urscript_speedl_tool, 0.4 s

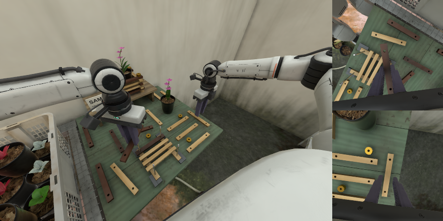R 195 450 466, -1 100 0, 77 0 63, 32. L -127 369 230, 0 100 0, -97 0 23, 19. Base. Camera 1305, 0 68 73, 100 0 0

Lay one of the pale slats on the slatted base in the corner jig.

speedl(in_tool([0.000, 0.000, 0.000, 0.00, 0.00, 0.00]), a=5) # right
rq_move(191) # right
speedl(in_tool([-0.002, -0.136, -0.003, -0.01, 0.01, 0.72]), a=5) # left
rq_move(255) # left
set_base([0.000, 0.000, 0.000])
